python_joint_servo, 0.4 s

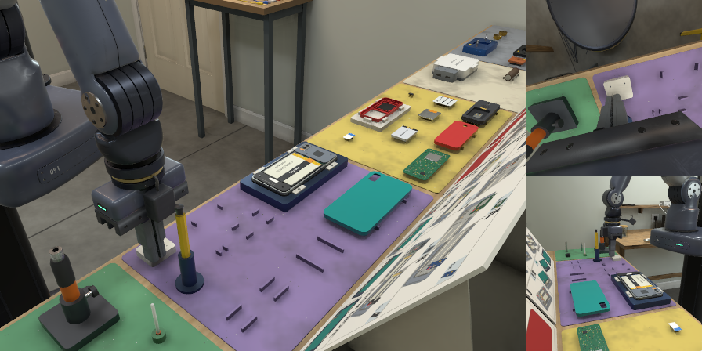R joints 15 43 112 0 24 0, 394 -91 24, 2 0 -100, 27 96 0, 2. Torso joints 545. Base. Camera 713 -456 449, -33 77 -55, 92 38 -1
arm.servo_j([0.268, 0.751, 1.954, 0.007, 0.415, 0.002])
arm.gripper.move(0.002)
torso.move(0.545)
base.move(0.000, 0.000, 0.000)

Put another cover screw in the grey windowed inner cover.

arm.servo_j([0.268, 0.737, 1.957, 0.007, 0.427, 0.001])
arm.gripper.move(0.006)
